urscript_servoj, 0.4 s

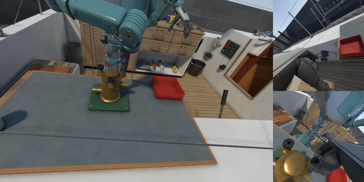R joints 41 46 -45 83 91 -97 -106, 383 -283 176, 0 0 -100, -65 76 0, 21, tips 16 28 124, 24 65 126, 7 64 125. L joints 7 7 -15 143 -4 -107 15, 369 180 285, 0 0 -100, -100 0 0, 96, tips 15 12 123, 21 -106 124, 4 -106 125. Torso joints 374. Base. Camera 721 -654 464, -43 65 -63, 73 66 19
servoj([0.7121, 0.7979, -0.7889, 1.4415, 1.5918, -1.6881, -1.8460]) # right
rq_move(198) # right
set_thumb([0.016, 0.028, 0.124]) # right
set_index([0.024, 0.065, 0.126]) # right
set_middle([0.007, 0.064, 0.125]) # right
servoj([0.1145, 0.1160, -0.2678, 2.4918, -0.0638, -1.8738, 0.2659]) # left
rq_move(0) # left
set_thumb([0.015, 0.012, 0.123]) # left
set_index([0.021, -0.106, 0.124]) # left
set_middle([0.004, -0.106, 0.125]) # left
set_torso([0.374])
set_base([0.000, 0.000, 0.0000])

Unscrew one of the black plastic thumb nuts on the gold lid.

servoj([0.5445, 0.9023, -0.6611, 1.5801, 1.6218, -1.4234, -1.4980]) # right
rq_move(176) # right
set_thumb([0.017, 0.023, 0.124]) # right
set_index([0.025, 0.070, 0.126]) # right
set_middle([0.007, 0.069, 0.125]) # right
servoj([0.1140, 0.1157, -0.2675, 2.4926, -0.0633, -1.8741, 0.2658]) # left
set_base([0.000, 0.000, 0.0001])
